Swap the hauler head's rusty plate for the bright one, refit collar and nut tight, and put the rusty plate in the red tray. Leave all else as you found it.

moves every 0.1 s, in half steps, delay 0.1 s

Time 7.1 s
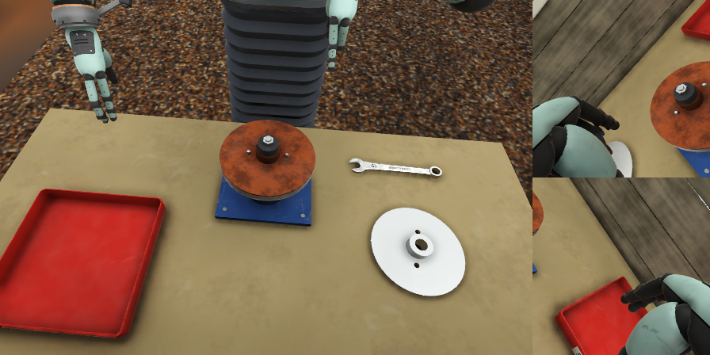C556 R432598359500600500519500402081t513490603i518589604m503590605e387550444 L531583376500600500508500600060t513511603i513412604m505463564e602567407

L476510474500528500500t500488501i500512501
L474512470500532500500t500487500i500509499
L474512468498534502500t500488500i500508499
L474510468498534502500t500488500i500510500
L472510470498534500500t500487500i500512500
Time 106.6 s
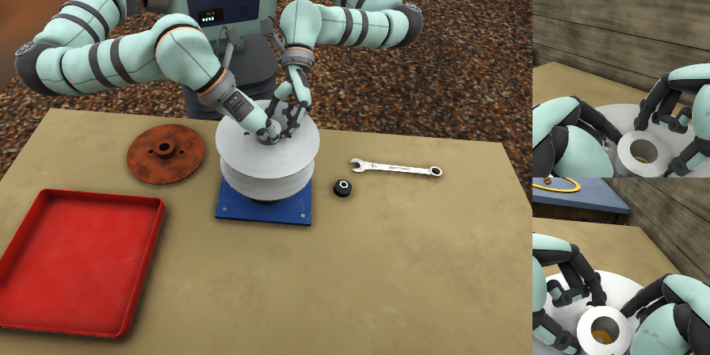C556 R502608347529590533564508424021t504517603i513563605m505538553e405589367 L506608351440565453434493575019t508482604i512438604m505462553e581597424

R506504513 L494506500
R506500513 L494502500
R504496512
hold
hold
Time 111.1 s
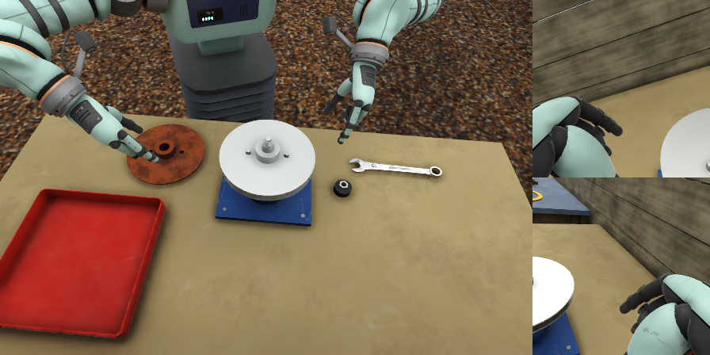C556 R446602334544585528553500415043t512501604i513578605m505537562e361585391 L538606351461591486484509598045t513501604i512421606m505464562e594587439

R463496492 L547522497502526475500
R489498501 L541532497502528475500
L532540498502528473500
L521546499502526473500
L510550501502526475500
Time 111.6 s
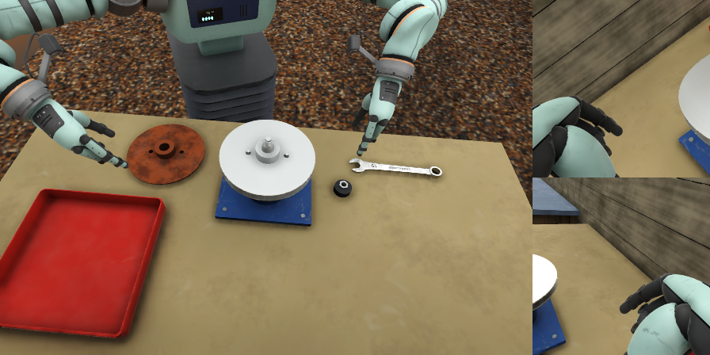C556 R439602332546585527551500414043t512501604i513578605m505537562e359584394 L549613350479598495509507599045t512501604i512421606m505464562e594589440

L504550501502526475500
L499552502503522478500
L499554502501518484500
L501554503501510492500
L499552502
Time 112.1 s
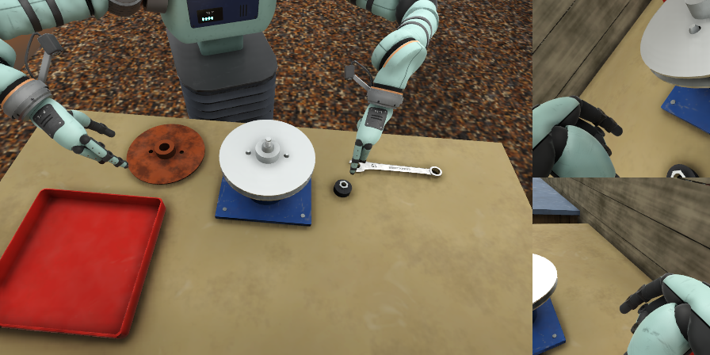C556 R439602332546585527551500414043t512501604i513578605m505537562e359584394 L551629350500600499532501595045t512501604i512421606m505464562e592595437

L501552503
L499546502
R499496502 L499528504
hold
hold
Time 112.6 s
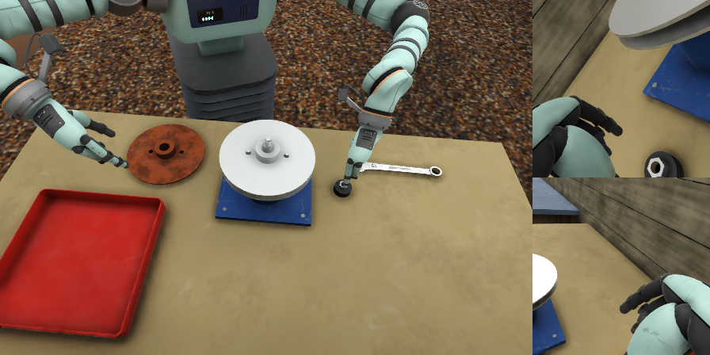C556 R439602332546585527551500414043t512501604i513578605m505537562e359584394 L551642350500600500533500594045t513501604i512421606m505464562e592602438

hold
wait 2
R501496503 L502496501
hold
L501496503
hold
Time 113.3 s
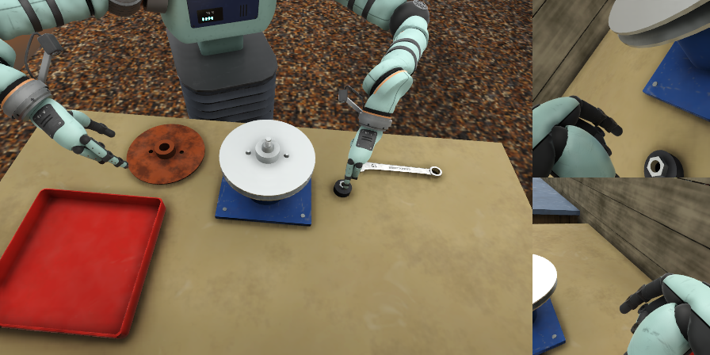C556 R439602332546585527551500414043t512501604i513578605m505537562e359584394 L551642350500600500533500594045t513501604i512421606m505464562e592602438

hold
L499520502t500497500i500501500
L500544500t500495500i500503500
L501552498
L499550497i500503500
L500540500t500497500
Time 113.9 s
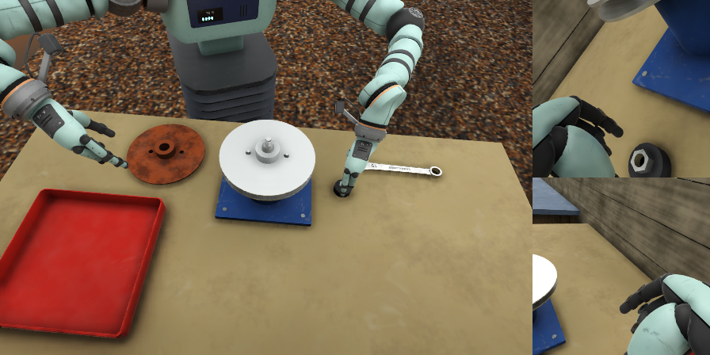C556 R439602332546585527551500414043t512501604i513578605m505537562e359584394 L551651349500600500533500594040t513496604i513424606m505464562e590606438

L499526504t501491500i501508500m500500498
L501512504500500500500t500501500i500499500m500499500
Lt500493500i500506500m500500499
Lt500504500i500497500m500500501
Lt500499500i500500499
Lt500496500i500503500
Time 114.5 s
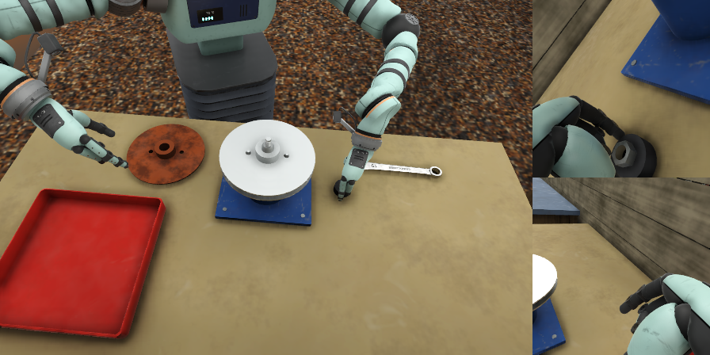C556 R439602332546585527551500414043t512501604i513578605m505537562e359584394 L551657349500600500533500594034t513493605i513428606m505464562e589610438

Lt500496500i500503500
Lt500496500i500505500
Lt500496500i500504500
Li500504500
Lt500496500i500505500
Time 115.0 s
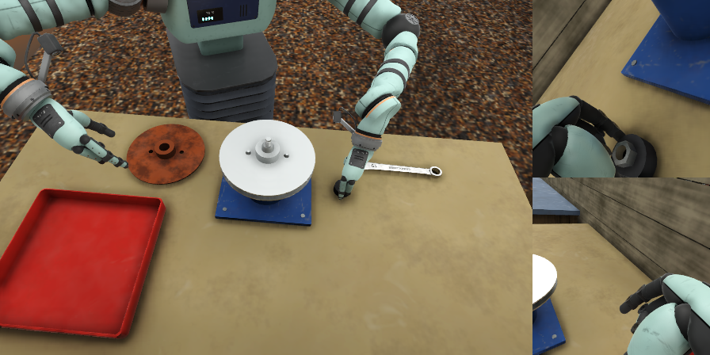C556 R439602332546585527551500414043t512501604i513578605m505537562e359584394 L551657349500600500533500594026t513487605i513434606m505464562e589610438

Lt500496500i500505500
Lt500496500i500506500
Lt500497499i500504499
Lt500489498i501511498m500500498
Lt501482496i502518496m500500497
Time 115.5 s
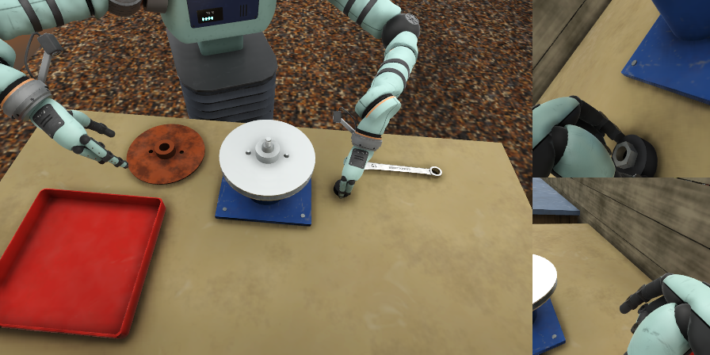C556 R439602332546585527551500414043t512501604i513578605m505537562e359584394 L551657349500600500533500594022t513485604i513437605m505464562e589610438

L499496502t501479495i502520495
L499490502t502478495i503521495m500500497
L499486502m500500497
L501482503
L501480503m500500497
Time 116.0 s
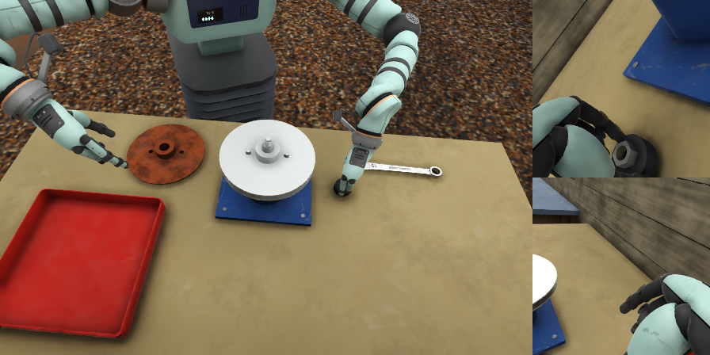C556 R439602332546585527551500414043t512501604i513578605m505537562e359584394 L551655349500600500533500594020t513484605i514438606m505463557e590609438

L499476502
L499474502
L499470502i501521494m500500498
L499466502
L501466503
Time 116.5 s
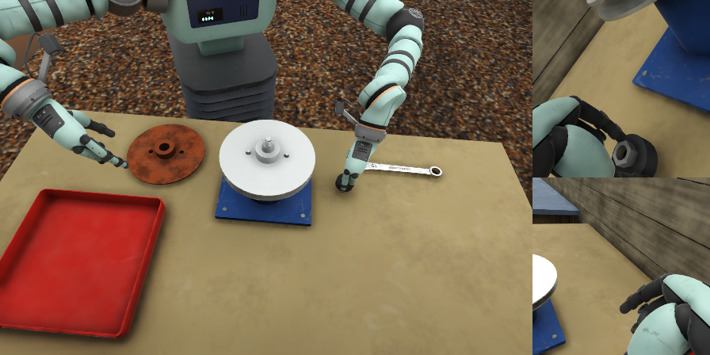C556 R439602332546585527551500414043t512501604i513578605m505537562e359584394 L551648349500600500533500594020t513484605i513438606m505463554e590605438

L501470504m500499499
L499480502
L499490502
hold
hold
hold
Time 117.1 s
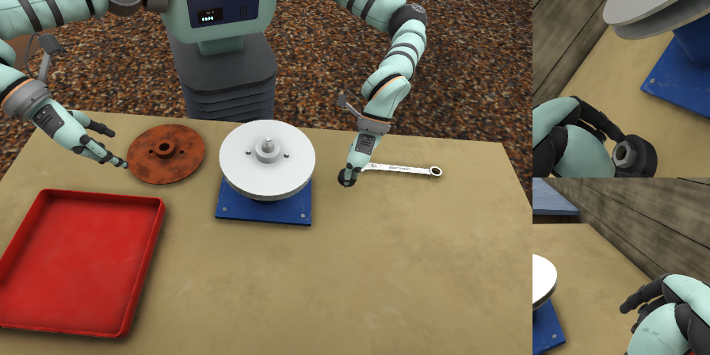C556 R439602332546585527551500414043t512501604i513578605m505537562e359584394 L551645349500600500533500594021t513484605i513438606m505462553e591603437

hold
L501498504
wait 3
L499466502500496500500
L499436502500492500500
L499414504500488500500
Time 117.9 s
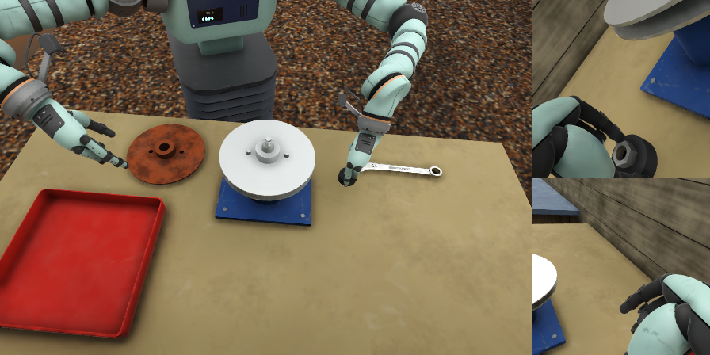C556 R439602332546585527551500414043t512501604i513578605m505537562e359584394 L551640349500600500531500595021t513484605i513438606m505462553e591600437

L499400504500486500500
L497396501500486500500
L493396502500484500500
L476402503500482500500
L455414502500482500500
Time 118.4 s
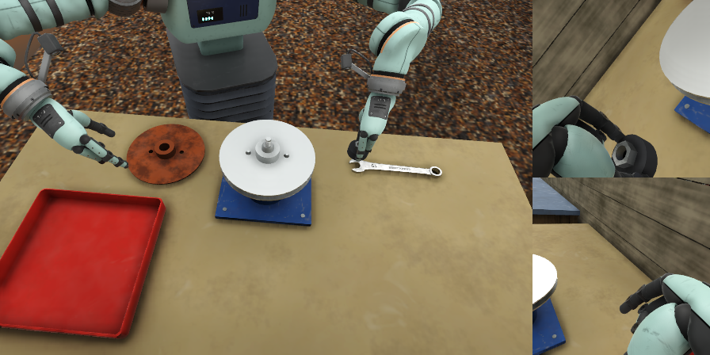C556 R439602332546585527551500414043t512501604i513578605m505537562e359584394 L549614349500600500517500598021t513484605i513438606m505462553e590585434

L430436502500482500500
L411460502499482502500
L403480502499484502500
L400492503500486500500
L400498503500486500500
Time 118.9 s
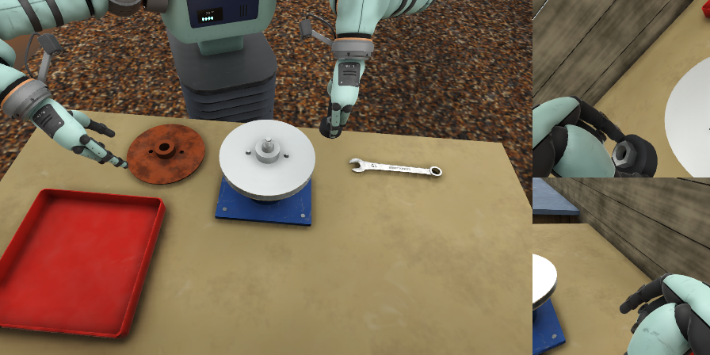C556 R439602332546585527551500414043t512501604i513578605m505537562e359584394 L527603349500600500501500600021t513484605i513438606m505462553e579575422

L403500502497486501500
L413502503497486501500
L429506504500488500500
L461514504
L489524503
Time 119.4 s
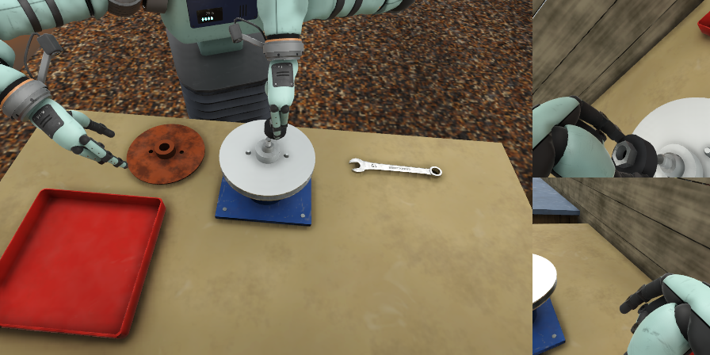C556 R439602332546585527551500414043t512501604i513578605m505537562e359584394 L504605349501600500489500599021t513484605i513438606m505462553e564571413

L501526503
L503522503
L503512505
L501502504
hold
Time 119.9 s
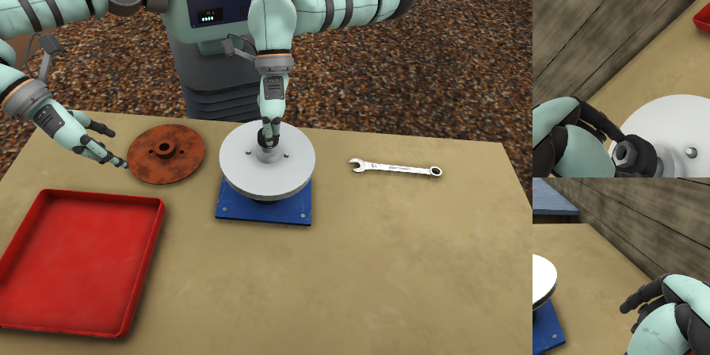C556 R439602332546585527551500414043t512501604i513578605m505537562e359584394 L504611349500600500489500599021t513484605i513438606m505462553e565574412

hold
hold
hold
L503494503
hold
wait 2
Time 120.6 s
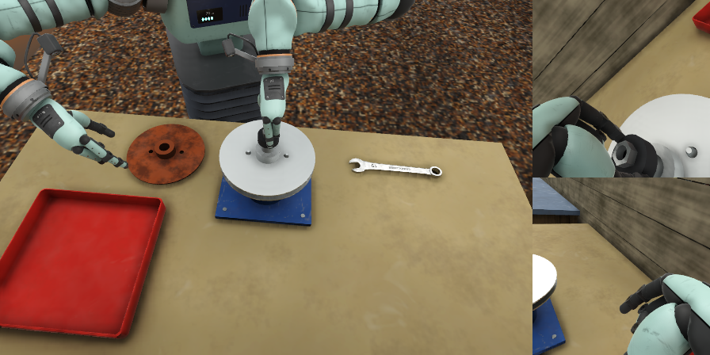C556 R439602332546585527551500414043t512501604i513578605m505537562e359584394 L504611349500600500489500599021t513484605i513438606m505462553e565574412

L501500503
L501504503
L501506503
L501506503
L501504503
L503500503
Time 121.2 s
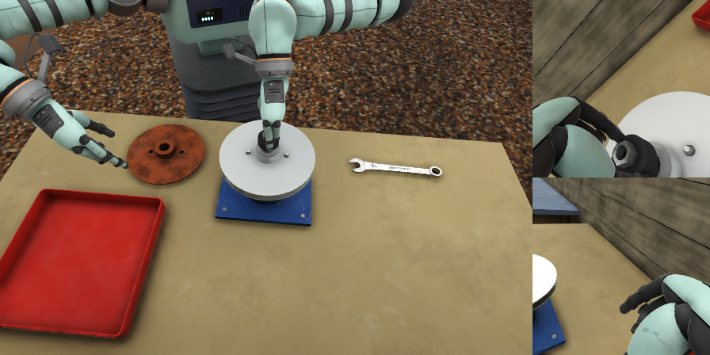C556 R439602332546585527551500414043t512501604i513578605m505537562e359584394 L504613349500600500489500599021t513484605i513438606m505462553e565575412

L503500505
L503500505
L501502503
L501506503
L499506502
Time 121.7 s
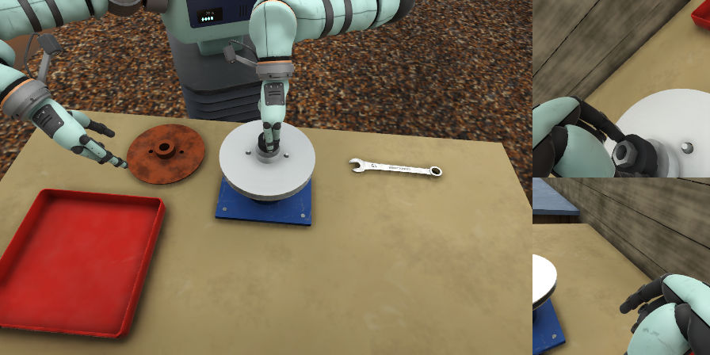C556 R439602332546585527551500414043t512501604i513578605m505537562e359584394 L504614349500600500489500599021t513484605i513438606m505462553e565576412

L499506502
L499504502
hold
L501500503t501488498i501512498
Lt500499500i500501500
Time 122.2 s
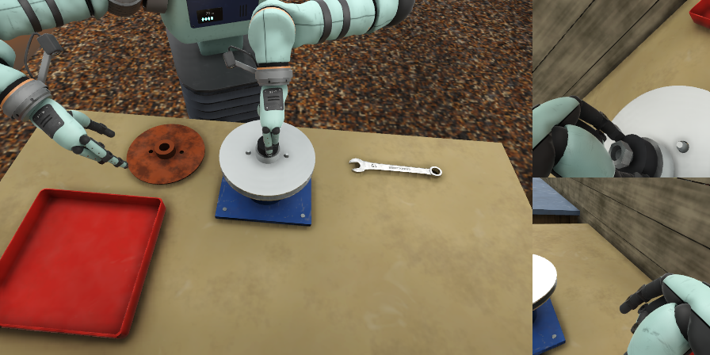C556 R439602332546585527551500414043t512501604i513578605m505537562e359584394 L504617349500600500489500599021t513484605i513438606m505462553e565577412

Lt500501500i500499500
Lt500501500i500499500
Lt500502500i500498500
Lt500502500i500498500
Lt500508500i500493500m500501503
Lt500506500i500494500m500501506
Li500496500m500501506
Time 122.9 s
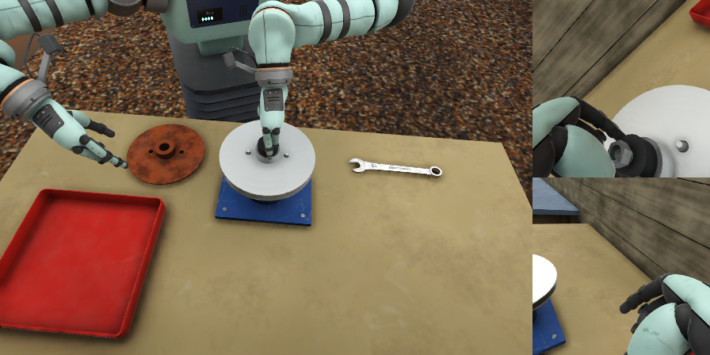C556 R439602332546585527551500414043t512501604i513578605m505537562e359584394 L504617349500600500489500599031t513491605i513430606m505463556e565578412

Lm500500505
L501494504m500500504
L501490504
L501486503
L501484503
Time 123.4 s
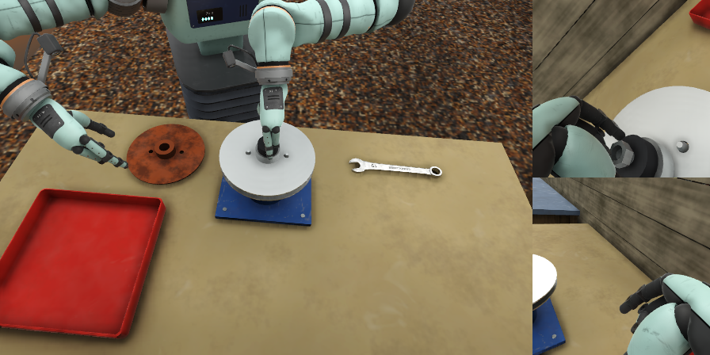C556 R439602332546585527551500414043t512501604i513578605m505537562e359584394 L504616349500600500489500599033t513492605i513429606m505464562e565577412

L503486505
L502486507
L501486509
L499488508
L501492504
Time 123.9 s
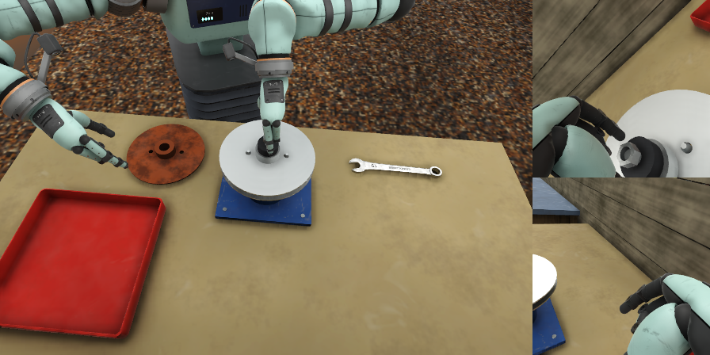C556 R439602332546585527551500414043t512501604i513578605m505537562e359584394 L504613350500600500489500599033t513492605i513429606m505464562e565575412

hold
hold
L501496511
L500496519499500502500
L498496525
L498498527
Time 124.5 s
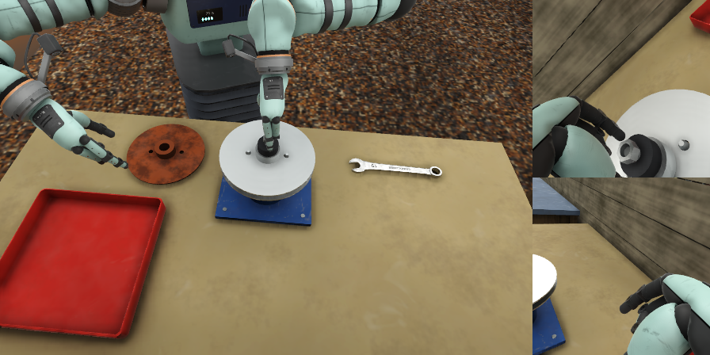C556 R439602332546585527551500414043t512501604i513578605m505537562e359584394 L504612351500600500489500599033t513492605i513429606m505464562e566574413

L490498524
L482498522i500505500
L483498520i500508500
L489496520i500511500
L499496516i500512500
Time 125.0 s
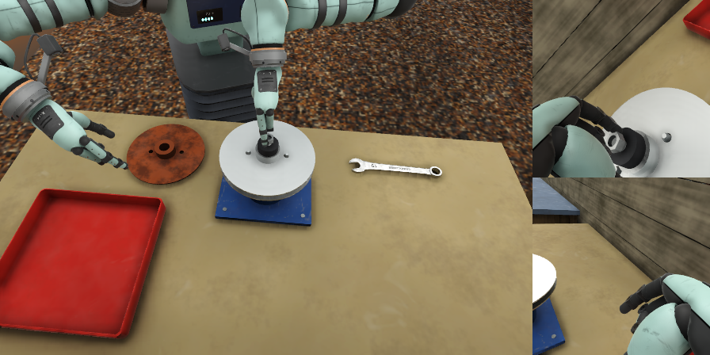C556 R439602332546585527551500414043t512501604i513578605m505537562e359584394 L500613356499600500489500599037t513493605i513422605m505464562e566573413

L509498511i499511500
L517498506
L523498499
L527498494i498499500
L528500492i498494500
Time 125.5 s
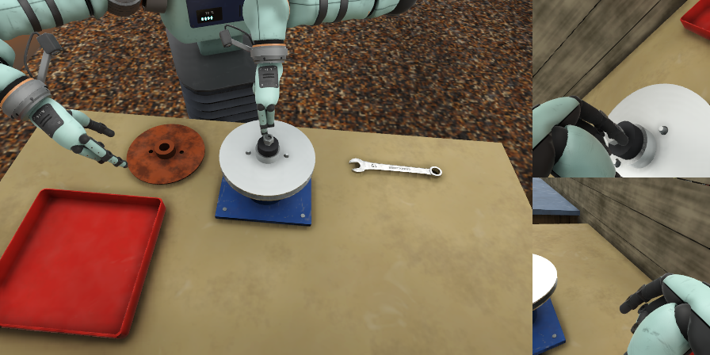C556 R439602332546585527551500414043t512501604i513578605m505537562e359584394 L502612358499600500490500599029t513493605i514439605m505464562e568573414

L523502489i498490501
L515502486i498487501
L504500489i499485500
L492498493i500488500
L485496499i501493499
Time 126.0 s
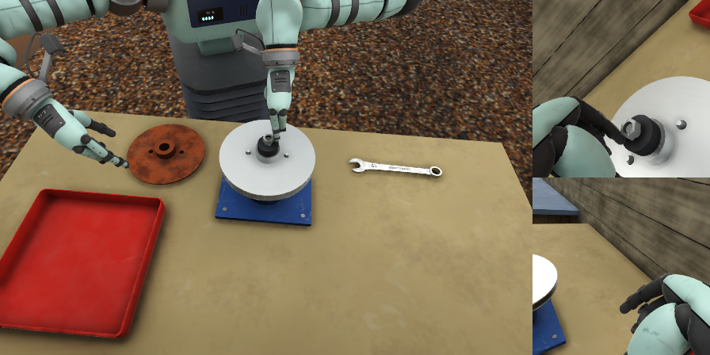C556 R439602332546585527551500414043t512501604i513578605m505537562e359584394 L506613355499600500489500599034t513492605i511429605m505464562e569574415

L481496506i501501500
L480496510
L480498515i502508501
L484498516i502510501
L488498517500500500500i502513501
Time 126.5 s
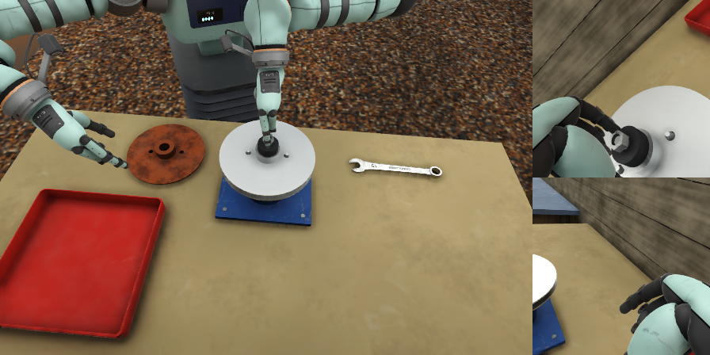C556 R439602332546585527551500414043t512501604i513578605m505537562e359584394 L502613356499600500489500599038t513493605i512420604m505464562e566573413

L497496516i500514501
L508496513i499512500
L517498506i499507500
L523500499i499503500
L525500495i499499500
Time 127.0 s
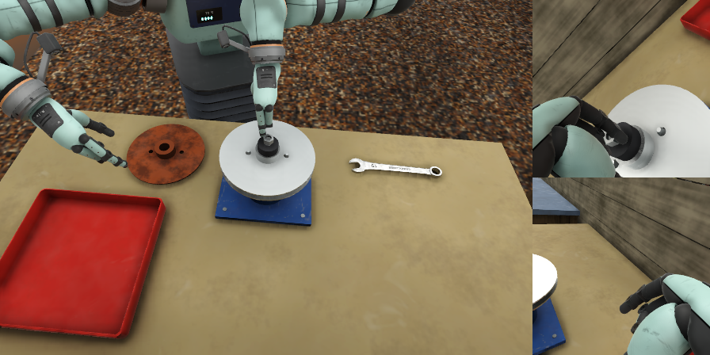C556 R439602332546585527551500414043t512501604i513578605m505537562e359584394 L502613358499600500489500599029t513492605i514438605m505464562e568573414

L526500492i498494500
L523500489i498490501
L517500487i498486501
L506500489i498484501
L492500493i499486500
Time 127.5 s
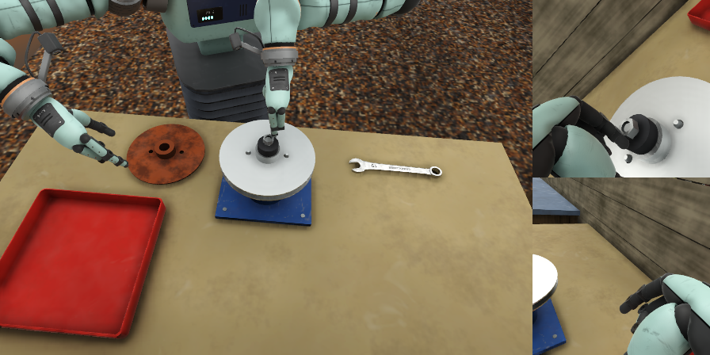C556 R439602332546585527551500414043t512501604i513578605m505537562e359584394 L507613356499600500489500599030t513492605i512435606m505464562e570574415

L484498499i500491499
L481496506i501500500
L479496512i502504500
L480496515i502508501
L484498516i502511501
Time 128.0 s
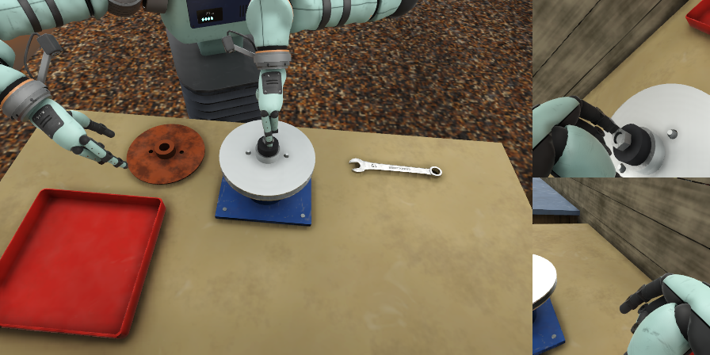C556 R439602332546585527551500414043t512501604i513578605m505537562e359584394 L502613355500600500489500599038t513493605i512420605m505464562e566573413

L488498517i501513501
L499496516i500514500
L508496513i499512500
L517498506i499507499
L523500499i499502500
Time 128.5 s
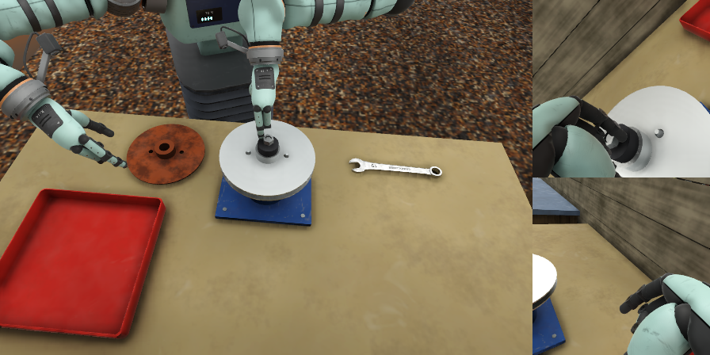C556 R439602332546585527551500414043t512501604i513578605m505537562e359584394 L500613358500600500489500599031t513493605i514434605m505464562e566572413

L525500494i499496500
L526500492i498491501
L523500489i498487501
L517502487i498484501
L504502487i499482500
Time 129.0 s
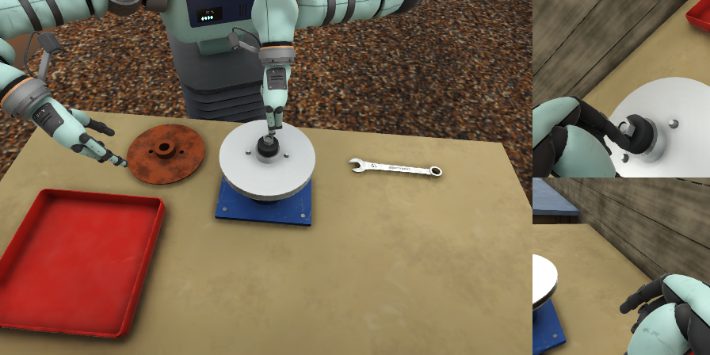C556 R439602332546585527551500414043t512501604i513578605m505537562e359584394 L506613357500600499489501599028t513492605i513439605m505464562e570574416

L492500491i500486499e492510493
L485496501i501497500e490506492
L480494508i501503500e486504491
L479496512i501506501
L481498513i501509501
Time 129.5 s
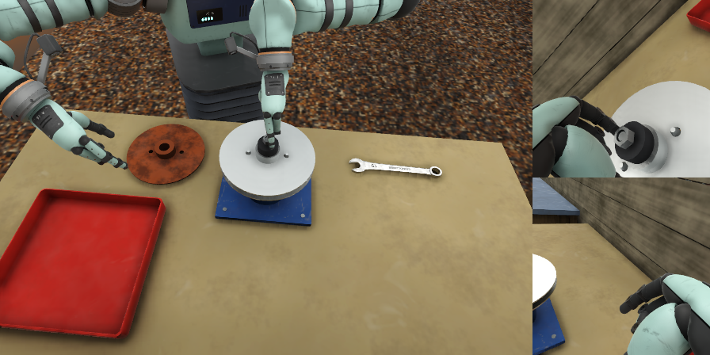C556 R439602332546585527551500414043t512501604i513578605m505537562e359584394 L503613355500600500489500599037t513493605i512422605m505464562e567574413

L484498516i501511501
L488496517i501514501
L497496516i500515500
L508496513i499513499
L518498508
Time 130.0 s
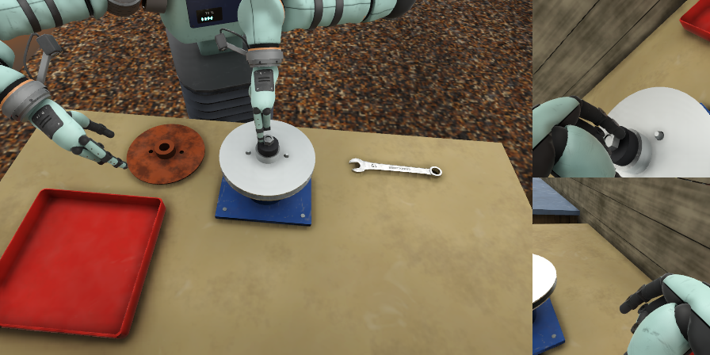C556 R439602332546585527551500414043t512501604i513578605m505537562e359584394 L500613358500600500489500599033t513493605i514431606m505464562e566573413

L523500501i499500500
L523498493i499495501
L525498489i499490501
L523500489i499486501
L517502487i498483501
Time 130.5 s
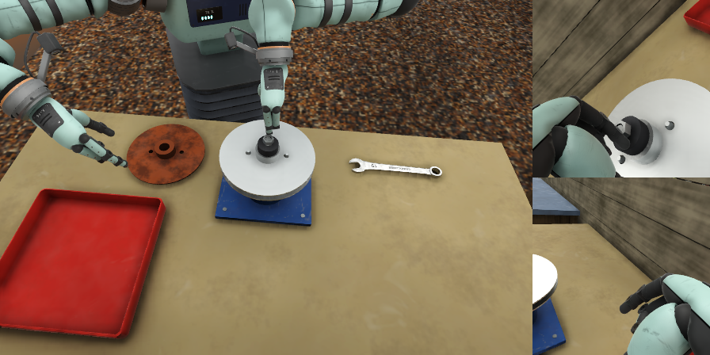C556 R439602332546585527551500414043t512501604i513578605m505537562e359584394 L504613358500600499489500599027t513492605i514442604m505464562e569574415

L504502487i499482500
L492500491i500485499
L485496501i500494499
L481494506i500501500
L489494507i500506501
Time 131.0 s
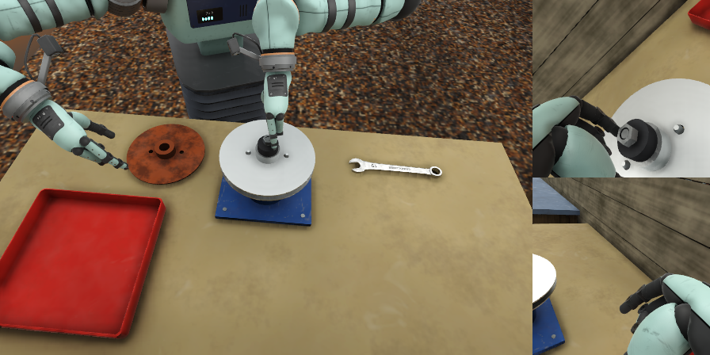C556 R439602332546585527551500414043t512501604i513578605m505537562e359584394 L504614355500600500489500599037t513492605i512422604m505464562e568574414

Li501509501
Li501510501
Li501511501
Li501512501
Li501513500
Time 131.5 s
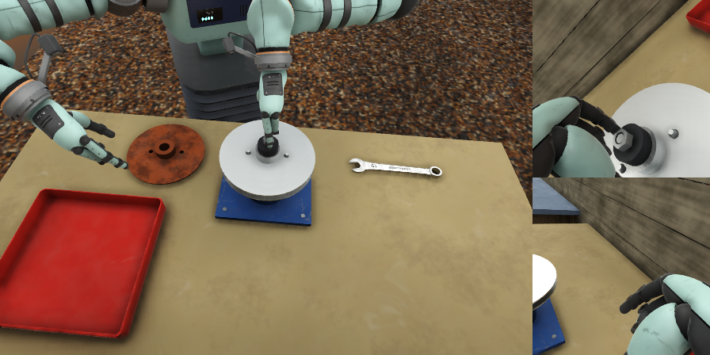C556 R439602332546585527551500414043t512501604i513578605m505537562e359584394 L503613355500600500489500599036t513493605i513424605m505464562e567574414

Li501514500
Li501514500
Li501515500
Li501516499
Li501517499
L492496512i501518499
L482496517i501518499
L480496521i501519499
L486496523i501521499
